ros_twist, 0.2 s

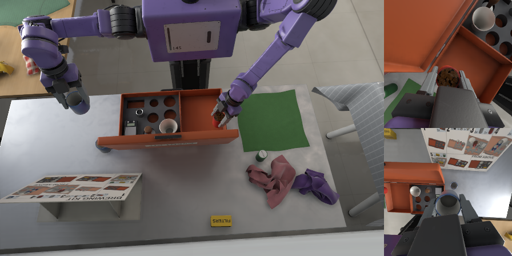R 385 -388 403, 24 5 -97, 20 -98 0, 55. L 357 90 132, 16 -38 -91, -92 -39 0, 49. Base. Camera 817 -49 1111, -40 2 -92, 8 100 -1

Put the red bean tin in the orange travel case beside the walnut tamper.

right_twist: {linear: {x: 0.000, y: 0.000, z: 0.000}, angular: {x: 0.00, y: 0.00, z: 0.00}}
right_gripper: {position: 0.050}
left_twist: {linear: {x: -0.019, y: -0.145, z: 0.004}, angular: {x: -0.01, y: 0.00, z: 0.36}}
left_gripper: {position: 0.044}
cmd_vel: {linear: {x: 0.000, y: 0.000}, angular: {z: 0.00}}
